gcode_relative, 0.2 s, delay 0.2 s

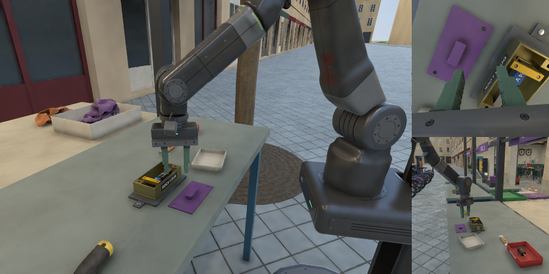R 536 109 87, 1 0 -100, 96 29 1, 40. Base. Camera 364 643 404, 16 -91 -38, -99 -17 0

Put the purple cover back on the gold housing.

G91 G1 X-12.2 Y-0.7 Z-13.8 A0.0 B0.3 C-9.0 S40.0
